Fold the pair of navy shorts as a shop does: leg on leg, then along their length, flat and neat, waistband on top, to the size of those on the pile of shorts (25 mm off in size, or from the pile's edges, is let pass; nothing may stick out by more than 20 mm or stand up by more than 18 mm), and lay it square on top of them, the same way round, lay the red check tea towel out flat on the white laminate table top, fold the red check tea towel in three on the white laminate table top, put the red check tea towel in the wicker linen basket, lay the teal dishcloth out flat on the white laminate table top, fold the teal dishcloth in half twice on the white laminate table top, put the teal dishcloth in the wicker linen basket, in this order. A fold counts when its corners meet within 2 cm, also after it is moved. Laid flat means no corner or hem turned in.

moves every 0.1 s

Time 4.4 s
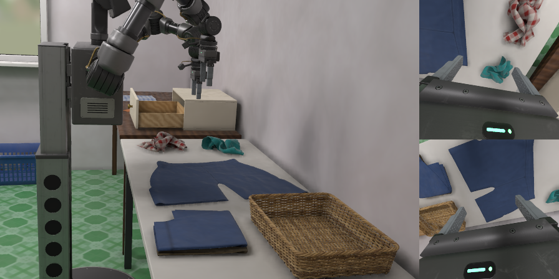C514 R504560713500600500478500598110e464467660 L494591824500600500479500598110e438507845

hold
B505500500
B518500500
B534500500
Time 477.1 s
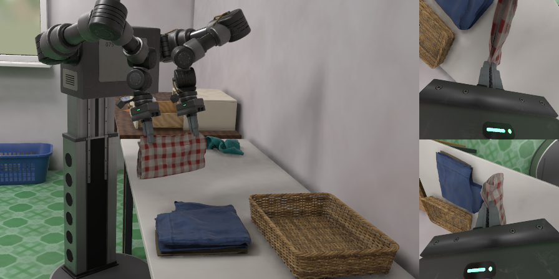C514 R458605648523594474438534570003e426504620 L496605681523594475437534570003e528504711

B500500463
R501500501 L501500501 B500500470
B500500479
R501500501 L501500501 B500500489
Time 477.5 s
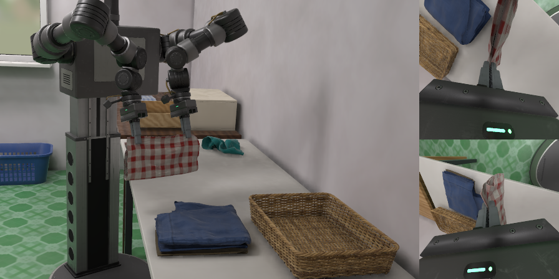C514 R450605643520594472444535575003e415504619 L491605674521594473444534575003e524504700

hold
R501499501 B500500499
B500500498
B500500496
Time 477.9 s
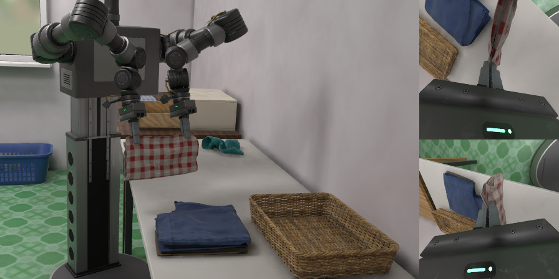C514 R449605643520594472445535576003e414504619 L490605673520594472445534576003e524504699

B500500494
B500500492
B500500491
B500500490
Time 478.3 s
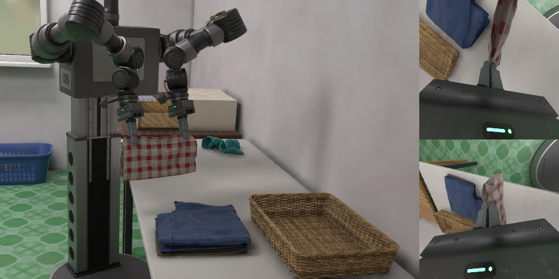C514 R447605642519594471447535577003e411504619 L489605671520594472446534577003e523504696

B500500489
B500500488
B500500487
B500500485
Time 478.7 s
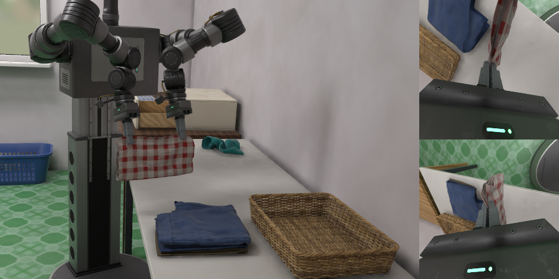C514 R443605640518594471450535579003e407504618 L486605668518594471449534579003e521504692

B500500484
B500500484
B500500483
B500500483
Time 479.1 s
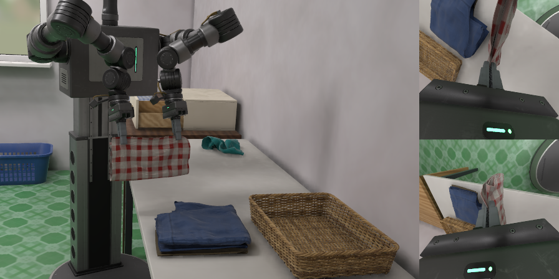C514 R438605638517594470454535582003e401504618 L482605663517594471453534582003e519504686

B500500483
B500500482
B500500482
B500500482
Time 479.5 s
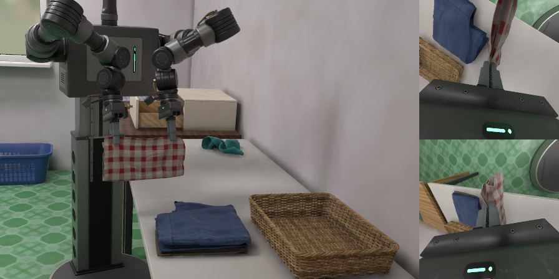C514 R432605636515594469458535584003e394504618 L478605659515594470458534584003e515504680

B500500482
B500500483
B500500484
B500500484
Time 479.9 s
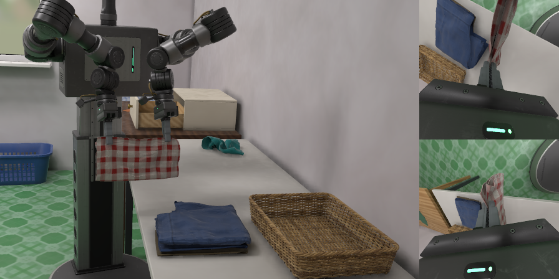C514 R428605635514594468462535586003e388504619 L474605656514594469462534586003e512504674

B500500484
B500500485
B500500486
B500500487
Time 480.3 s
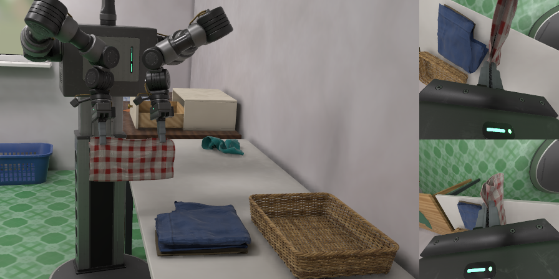C514 R422605634512594468466535588003e382504620 L469605652512594468466534588003e509504669

B500500489
B500500490
B500500491
B500500492
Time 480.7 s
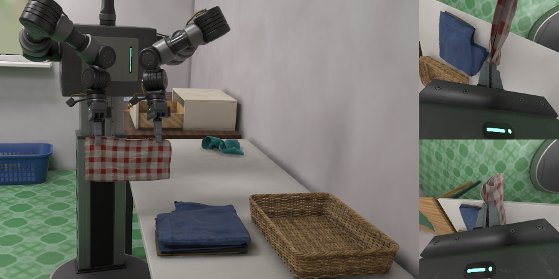C514 R419605633511594467469535589003e378504620 L466605650511594468469534589003e506504666

B500500494
B500500495
hold
hold
